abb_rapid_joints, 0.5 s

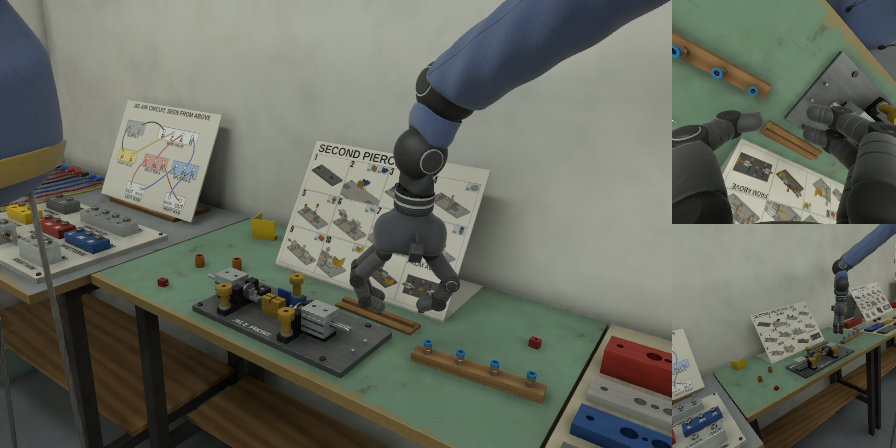R joints 80 80 -115 121 -54 -19 23, 494 -494 89, 9 7 -99, -21 98 4, 50, tips 0 -37 160, 15 35 161, -15 35 162. Torso joints 886. Base. Camera -317 -604 521, 91 25 -34, 27 -96 2
MoveAbsJ [80.2,79.9,-114.6,121.2,-53.8,-18.9,22.7], vmax, fine, tool0;
g_MoveTo 49.8;
Set_thumb [0.0,-37.0,159.9];
Set_index [15.2,35.3,161.2];
Set_middle [-15.2,35.4,161.6];
Set_torso [885.9];
Set_base [0.0,0.0,0.0];

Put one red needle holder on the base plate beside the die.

MoveAbsJ [81.5,84.7,-114.2,110.1,-49.7,-4.2,-22.5], vmax, fine, tool0;
g_MoveTo 49.9;
Set_thumb [0.0,-36.6,160.4];
Set_index [15.2,35.3,161.1];
Set_middle [-15.2,35.2,161.6];
